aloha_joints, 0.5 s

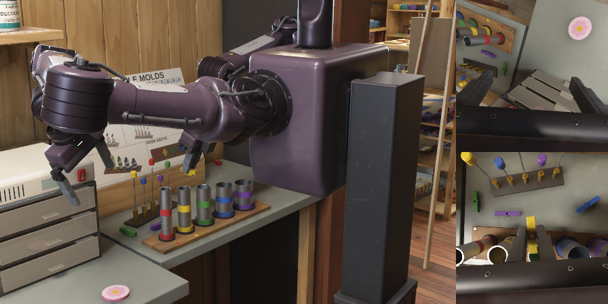R joints 107 28 -107 118 -74 -16 -3, 470 -67 167, 41 2 -91, 4 -100 0, 14. L joints 141 75 -134 113 -74 32 137, 424 289 239, 2 -41 -91, -13 90 -41, 110. Torso joints 809. Base. Camera -532 1008 654, 60 -75 -29, -78 -63 -1
[2.453, 1.308, -2.332, 1.967, -1.297, 0.558, 2.388, 1.00, 1.859, 0.489, -1.868, 2.063, -1.285, -0.275, -0.057, 0.13, 0.809, 0.000, 0.000, 0.000]

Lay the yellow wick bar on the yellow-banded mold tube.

[2.451, 1.303, -2.330, 1.969, -1.294, 0.559, 2.395, 1.00, 2.012, 0.151, -1.969, 2.024, -1.239, -0.140, 0.367, 0.00, 0.809, 0.000, 0.000, 0.000]
